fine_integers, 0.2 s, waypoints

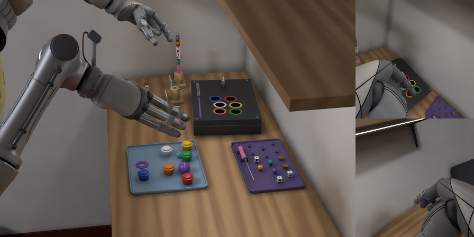R 534 -350 1123, 60 45 -66, 61 -79 2, 104, tips 9 -10 133, 25 112 135, 7 113 135, -11 113 131. L 564 134 1102, 54 -54 -64, -54 -81 23, 38, tips 12 -13 134, 17 -88 136, 7 -47 80, -11 -43 72. Base. Camera 488 -1433 1680, 6 88 -47, 100 -9 -2
53381,-35044,112291,-25067,-8666,-11447,10370,876,-994,13308,2490,11223,13493,653,11267,13535,-1139,11306,13135,56434,13399,110184,24347,-5967,9941,3786,1246,-1321,13389,1655,-8757,13555,682,-4696,8037,-1092,-4307,7192,0,0,0

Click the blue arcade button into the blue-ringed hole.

53384,-35047,112291,-25063,-8664,-11457,10370,877,-993,13308,2491,11221,13493,655,11266,13535,-1140,11305,13136,55675,11379,107797,23640,-8024,9535,2707,1246,-2121,13289,1655,-7957,13455,713,-4682,8022,-1092,-4307,7092,12,13,1
